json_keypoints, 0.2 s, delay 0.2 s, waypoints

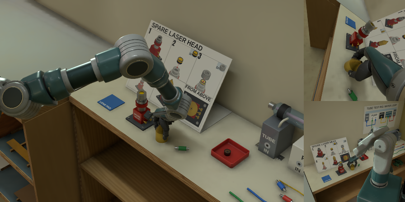R 427 -505 33, 2 -1 -100, 83 56 1, 38, tips 15 22 124, 25 75 125, 6 75 125, -10 41 58, -22 41 53. Base. Camera -966 -790 1222, 78 18 -59, 24 -97 1
{"arm": {"points": [424.9, -504.3, 153.0, 402.9, -521.3, 32.7, 450.9, -488.7, 33.3], "thumb": [15.4, 21.8, 124.0], "index": [24.6, 75.1, 125.1], "middle": [5.6, 74.7, 124.8], "ring": [-9.8, 40.7, 58.0], "little": [-21.5, 40.7, 52.8]}, "base": [0.0, 0.0, 0.000]}

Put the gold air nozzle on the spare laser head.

{"arm": {"points": [425.7, -503.2, 172.4, 409.2, -516.0, 52.3, 445.7, -492.1, 52.6], "thumb": [18.4, 58.8, 110.0], "index": [21.7, 53.2, 119.3], "middle": [5.7, 54.8, 117.9], "ring": [-9.9, 41.2, 57.0], "little": [-21.5, 41.9, 50.5]}, "base": [-0.1, 0.0, 0.000]}
